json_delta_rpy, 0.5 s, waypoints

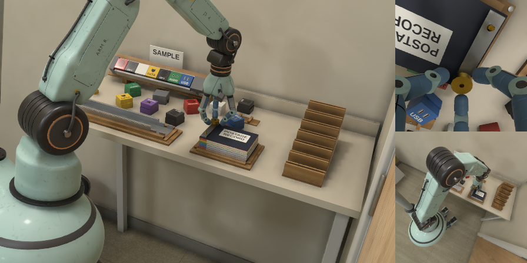R 465 -41 74, 0 0 -100, -26 97 0, 32, tips 0 -24 147, 21 12 147, -21 12 146. Base. Camera -449 -803 698, 64 59 -49, 70 -71 7

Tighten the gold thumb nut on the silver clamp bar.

{"arm": {"position": {"x": 0.9, "y": 0.4, "z": -1.0}, "rotation": {"roll": -0.3, "pitch": -0.1, "yaw": 56.5}, "grip": 0.16, "thumb": {"thumb_x": 0.0, "thumb_y": 5.0, "thumb_z": 0.0}, "index": {"index_x": -5.3, "index_y": -2.5, "index_z": -0.4}, "middle": {"middle_x": 3.0, "middle_y": -2.0, "middle_z": 1.0}}, "base": {"forward": -0.1, "left": 0.0, "turn_left": 0.0}}
